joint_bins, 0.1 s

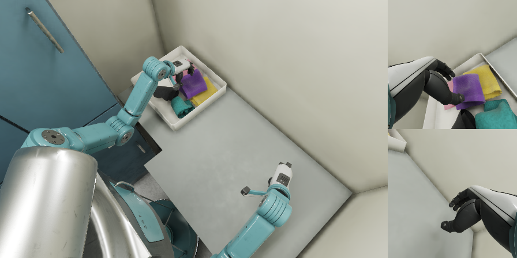R joints 27 7 -5 108 16 -79 -5, 559 -196 943, 20 5 -98, 95 25 21, 45, tips 15 17 125, 21 77 126, 4 77 125. L joints 35 14 5 97 6 -83 7, 593 354 960, 14 3 -99, -97 -22 -14, 52, tips 15 -13 124, 21 -80 125, 4 -81 125. Torso joints 333. Base. Camera 258 -181 1744, 23 37 -90, 76 -64 -7

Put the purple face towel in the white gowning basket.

128 128 128 128 128 128 128 119 128 127 128 128 128 128 128 128 128 128 128 128 128 128 128 128 142 128 128 128 128 127 128 128 127 128 128 128 128 128
